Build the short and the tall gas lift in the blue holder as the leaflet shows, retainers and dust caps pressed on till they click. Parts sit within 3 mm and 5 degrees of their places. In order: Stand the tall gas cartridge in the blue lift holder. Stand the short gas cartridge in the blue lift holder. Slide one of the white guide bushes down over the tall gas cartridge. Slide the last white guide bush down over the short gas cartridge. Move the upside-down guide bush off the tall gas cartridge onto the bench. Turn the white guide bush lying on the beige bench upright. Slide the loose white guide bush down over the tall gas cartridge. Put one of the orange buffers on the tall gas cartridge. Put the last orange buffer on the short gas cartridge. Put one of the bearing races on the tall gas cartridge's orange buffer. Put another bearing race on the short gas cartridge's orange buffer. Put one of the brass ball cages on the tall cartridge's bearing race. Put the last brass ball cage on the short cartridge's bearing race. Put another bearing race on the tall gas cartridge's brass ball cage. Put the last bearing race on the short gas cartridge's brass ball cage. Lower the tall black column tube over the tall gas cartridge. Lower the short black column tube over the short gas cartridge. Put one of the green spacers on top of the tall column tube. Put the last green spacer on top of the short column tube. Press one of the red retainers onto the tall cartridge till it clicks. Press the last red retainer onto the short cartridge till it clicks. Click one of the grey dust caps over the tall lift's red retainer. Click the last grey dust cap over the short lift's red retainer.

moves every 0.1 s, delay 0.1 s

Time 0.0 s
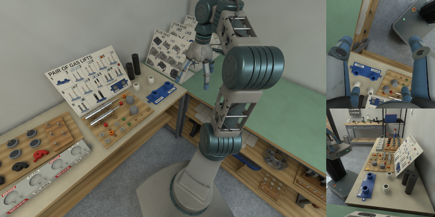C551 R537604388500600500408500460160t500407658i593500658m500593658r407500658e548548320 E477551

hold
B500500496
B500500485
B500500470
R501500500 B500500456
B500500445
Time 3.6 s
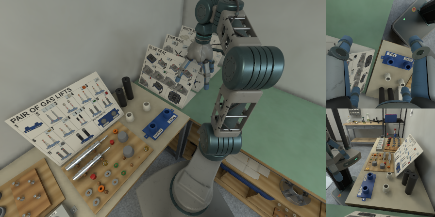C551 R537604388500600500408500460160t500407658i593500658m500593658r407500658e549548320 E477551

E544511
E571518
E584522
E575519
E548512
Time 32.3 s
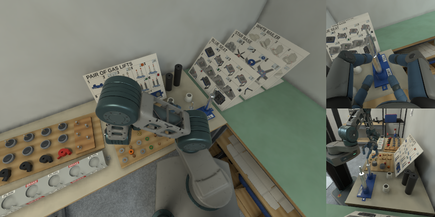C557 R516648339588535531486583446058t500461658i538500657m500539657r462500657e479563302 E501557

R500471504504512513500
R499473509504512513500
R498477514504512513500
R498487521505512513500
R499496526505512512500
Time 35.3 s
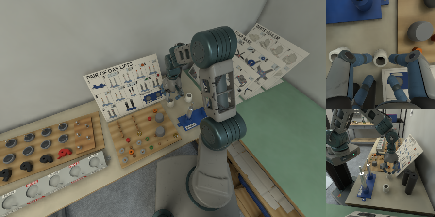C557 R511674388500600500408500539059t500461658i538500657m500539657r462500657e533559341 E501557

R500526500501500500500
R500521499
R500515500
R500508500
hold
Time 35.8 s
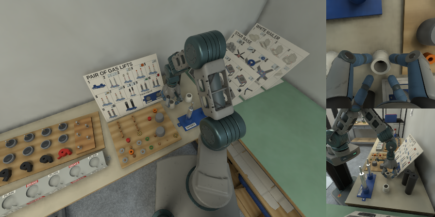C557 R511687388500600500408500538059t500461658i539500658m500539657r462500657e530565347 E501557

Rt500501500i499500500
hold
hold
R500489500
R500478500
R500474500500504500500
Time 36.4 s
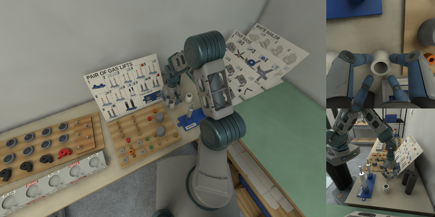C557 R511684388500600500408500538058t500461658i539500658m500539657r462500657e531563344 E501557

R500476500500509500500
R500478501500512500500
R500481500500511500500
R500489500499507500500
hold
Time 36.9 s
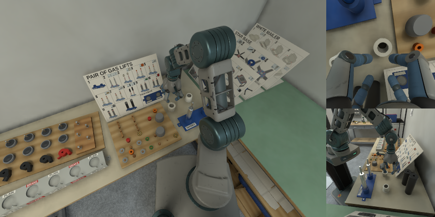C557 R511673388500600501414499552058t500462658i538500658m500539657r462500657e533558340 E501557

hold
R501493490
R503487480
R504485477
R503487481
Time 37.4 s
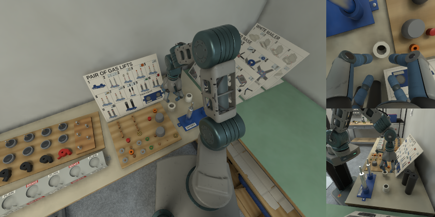C557 R512669383500600500416500554058t500462658i538500658m500539657r462500657e535554334 E501557

R502492489
hold
hold
hold
R500516498
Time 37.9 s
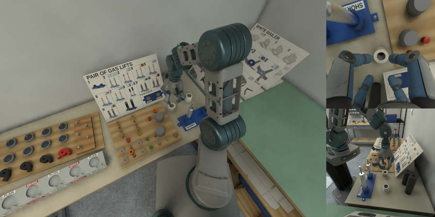C557 R513666379500600500416500554058t500462658i538500658m500539657r462500657e536553330 E501557

R500532496500500499500
R499540496
R499538497
R501532498
R501523499
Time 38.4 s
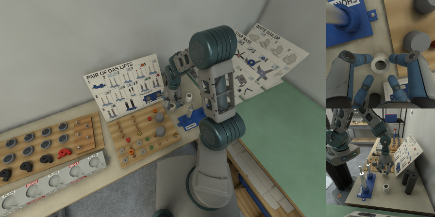C557 R512683377501600500416501554058t500462658i538500658m500539657r462500657e530560341 E501557

R500512500
hold
hold
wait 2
Rt500505500i495500500m500495500r505500500
hold
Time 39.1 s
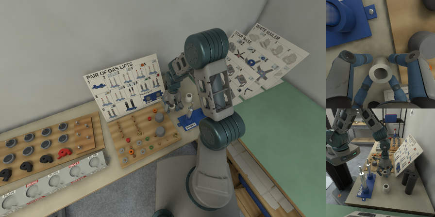C557 R512688377501600500416501554058t500462658i538500658m500539657r462500657e530562342 E501557

Rt500505500i495500500m500495500r505500500
Rt500506500i495500500m500495500r505500500
Rt500505500i495500500m500495500r505500500
Rt500506500i495500500m500495500r505500500
Rt500506500i495500500m500495500r505500500
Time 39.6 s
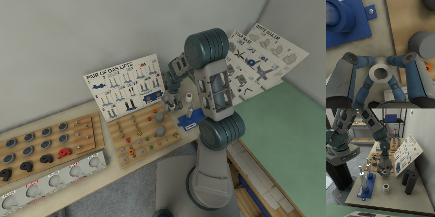C557 R512688377501600500416501554043t500470658i531500658m500532657r469500657e530562342 E501557

Rt500502499i498500499m500498499r502500499
Rt500504497i493500497m500493497r506500497
Rt500505497i491500496m500491496r509500496
Ri492500497r508500497
hold
hold
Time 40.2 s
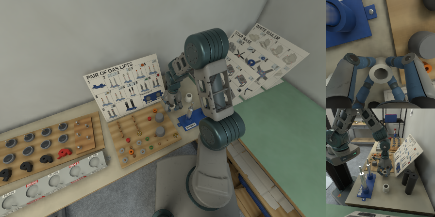C557 R512688377501600500416501554039t500472657i529500657m500530657r471500657e529562342 E501557

R500485500
R501469500
R506456498
R511450498
R517448498
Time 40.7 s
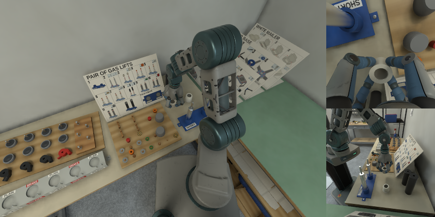C557 R514674377500600501416500554039t500472657i529500657m500530657r471500657e534556335 E501557

R523449497
R528451496
R531453496
R534456495
R537458495
